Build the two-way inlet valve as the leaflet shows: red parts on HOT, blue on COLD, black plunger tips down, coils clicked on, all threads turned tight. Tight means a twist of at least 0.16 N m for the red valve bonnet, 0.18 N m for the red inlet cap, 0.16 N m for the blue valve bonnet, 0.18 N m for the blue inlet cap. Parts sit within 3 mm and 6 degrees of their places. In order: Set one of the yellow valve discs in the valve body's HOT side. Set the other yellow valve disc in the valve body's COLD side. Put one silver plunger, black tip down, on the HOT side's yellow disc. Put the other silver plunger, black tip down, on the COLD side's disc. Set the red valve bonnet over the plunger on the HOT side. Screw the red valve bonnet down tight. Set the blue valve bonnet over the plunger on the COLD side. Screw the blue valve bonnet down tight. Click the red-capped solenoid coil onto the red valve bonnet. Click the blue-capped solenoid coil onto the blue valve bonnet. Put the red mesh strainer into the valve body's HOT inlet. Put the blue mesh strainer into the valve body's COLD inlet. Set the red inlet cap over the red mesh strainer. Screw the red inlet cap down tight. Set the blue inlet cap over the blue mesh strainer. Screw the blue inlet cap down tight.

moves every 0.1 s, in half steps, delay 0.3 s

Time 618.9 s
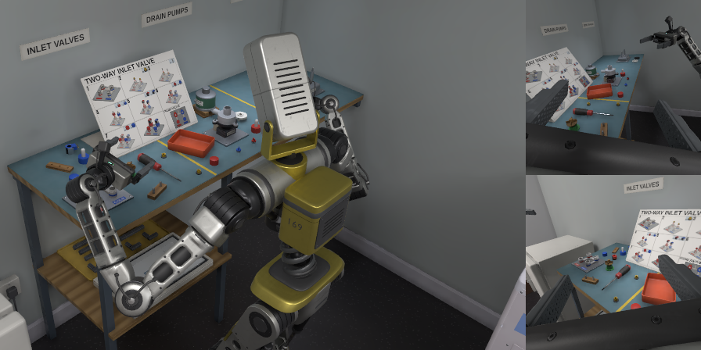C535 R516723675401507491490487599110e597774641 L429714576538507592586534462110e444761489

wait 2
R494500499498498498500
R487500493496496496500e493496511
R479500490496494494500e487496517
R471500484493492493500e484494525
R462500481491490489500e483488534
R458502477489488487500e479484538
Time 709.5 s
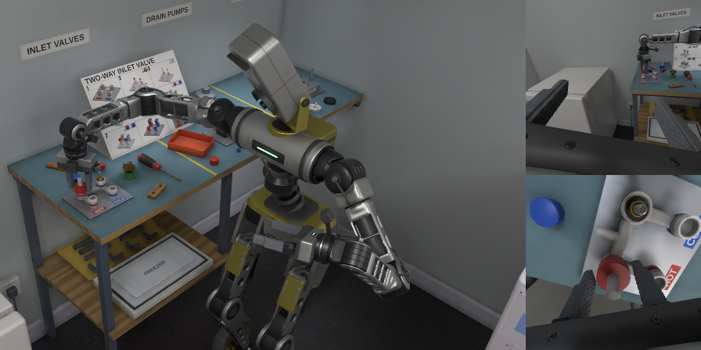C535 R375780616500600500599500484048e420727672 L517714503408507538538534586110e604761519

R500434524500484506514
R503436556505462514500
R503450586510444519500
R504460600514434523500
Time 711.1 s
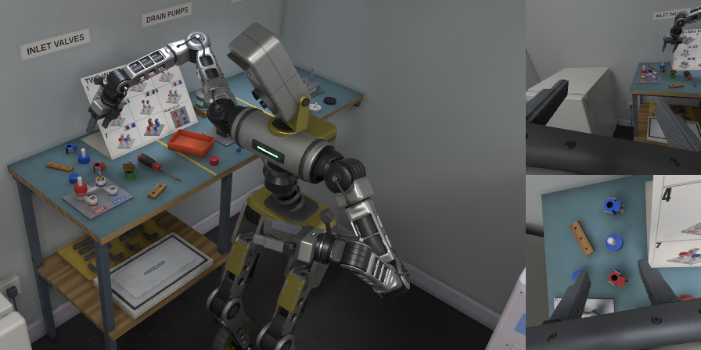C535 R377753667457590510550514586062e457687702 L517714503408507538538534586110e604761519

R488518503505478488500
R474536506512454475500
R466550507515438467500
R467554509515430465500e438548481
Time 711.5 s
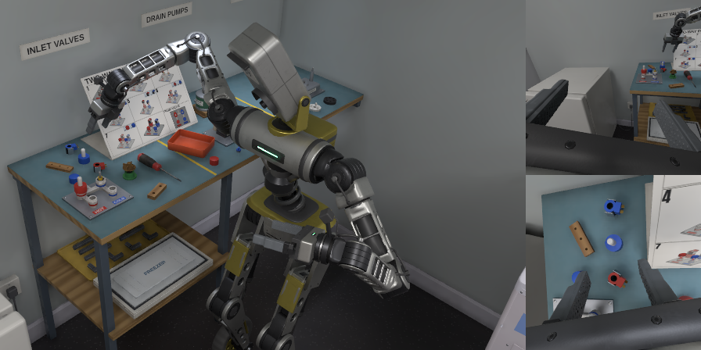C535 R377753667458590511548512587062e456688701 L517714503408507538538534586110e604761519

R467554509509426465500
R464554507505426467500
R466558507502428470500
R470562506500434474500
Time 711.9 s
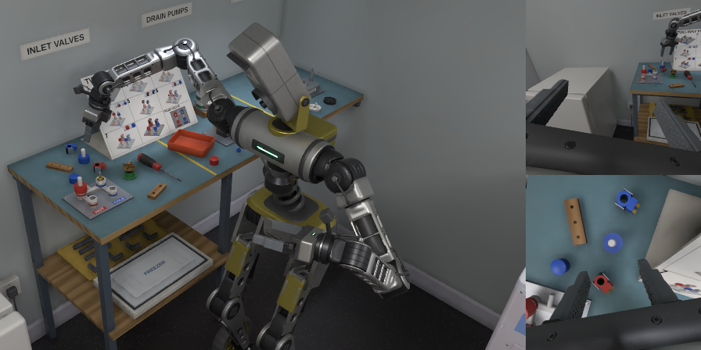C535 R370764668478597506505495600062e443697697 L517714503408507538538534586110e604761519

R480562506499454482500
R490560505499476492500
R496552502
R498542502
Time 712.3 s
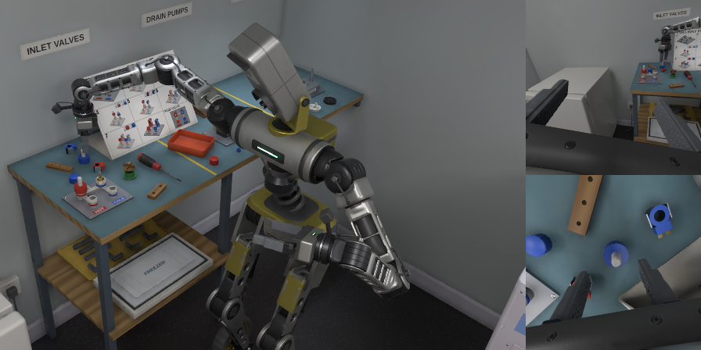C535 R363775670496600500460498592062e433706691 L517714503408507538538534586110e604761519

R498524500
R500508500500500500500
R500500500
hold
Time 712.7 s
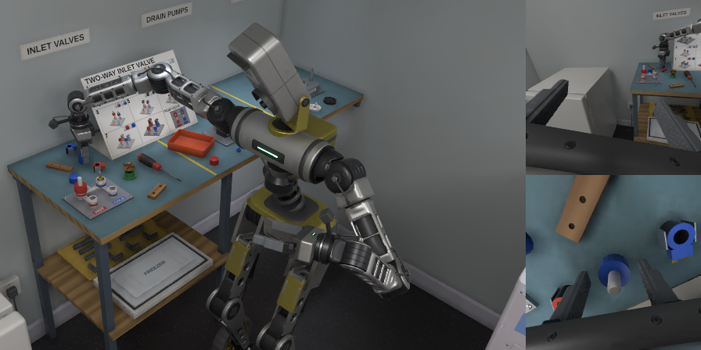C535 R362788670500600500450500587062e429712687 L517714503408507538538534586110e604761519

hold
hold
R500500502
R502500502500500500466
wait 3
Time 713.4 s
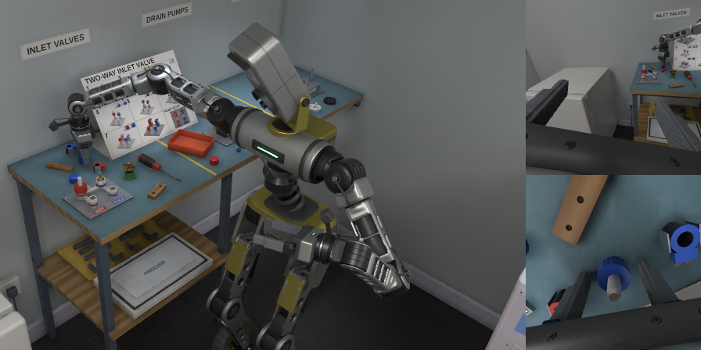C535 R362788670500600500450500587056e429712687 L517714503408507538538534586110e604761519

R500494500
R502464498500494500500
R507434489500482500500
R521436468500450500500
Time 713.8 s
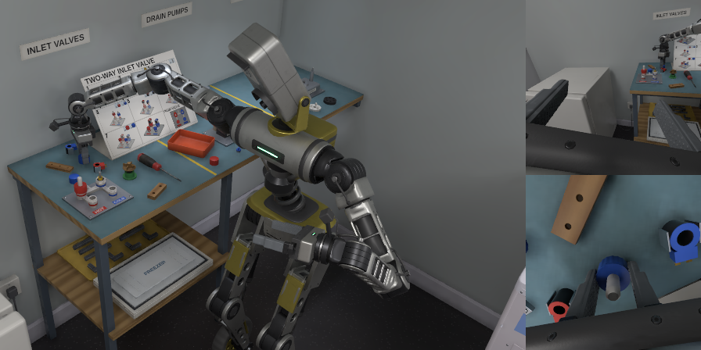C535 R362788670500600500450500587037e429712687 L517714503408507538538534586110e604761519

R534456445500418500500
R539472435500402500500
R541478432500398500500
R541480434500398500500e504504506
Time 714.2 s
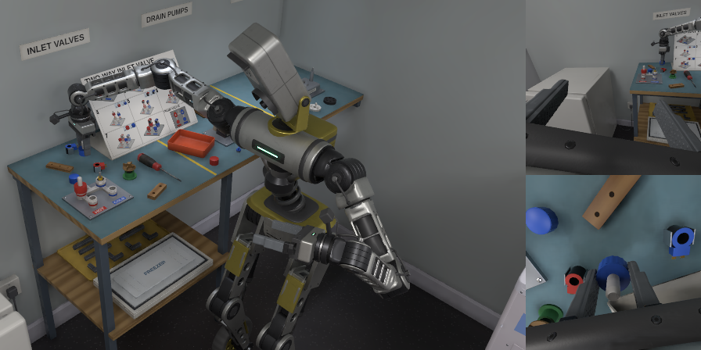C535 R367776664500600500423500564037e432707690 L517714503408507538538534586110e604761519

R541480434500398498500
R541480432498398498500
R543480432498398498500
R541480434500398500500
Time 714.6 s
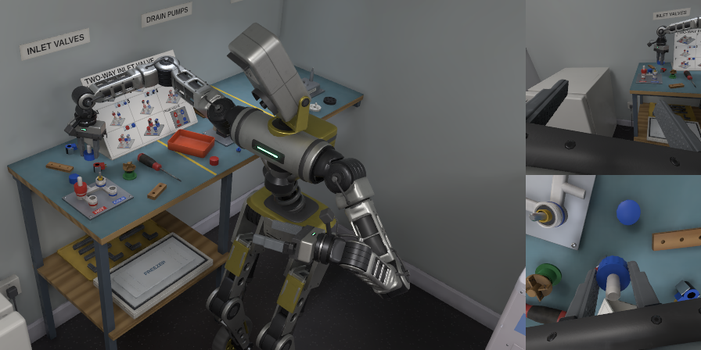C535 R374772651499600500400499503037e434706691 L517714503408507538538534586110e604761519

R537482439500404500500
R530496451500426500500
R519508468500450500500
R509508485500474498500
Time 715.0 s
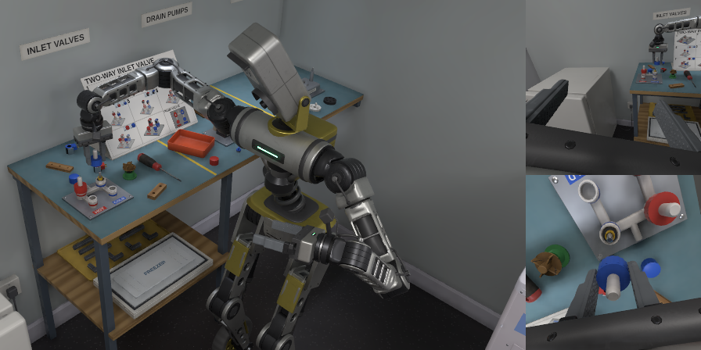C535 R383767637500600500426500433037e432707690 L517714503408507538538534586110e604761519

R502504496
hold
R500500500
R500500500
